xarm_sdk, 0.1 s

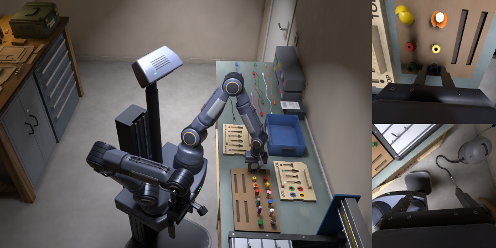R 312 -318 357, 0 0 -100, 0 -100 0, 110. L 363 316 50, 0 -1 -100, -88 -48 0, 34. Base. Camera 686 -892 1426, -39 64 -66, 85 52 0
right.set_servo_cartesian([312.4, -318.2, 357.4, -179.9, 0.1, 0.0])
right.set_gripper_position(850)
left.set_servo_cartesian([362.8, 315.5, 50.0, 179.7, -0.2, -61.5])
left.set_gripper_position(265)
base.move(0.0, 0.0, 0.0)

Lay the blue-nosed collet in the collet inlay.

right.set_servo_cartesian([312.3, -318.2, 357.5, -180.0, 0.1, 0.0])
left.set_servo_cartesian([362.7, 315.7, 46.2, 179.7, -0.2, -61.1])
left.set_gripper_position(126)
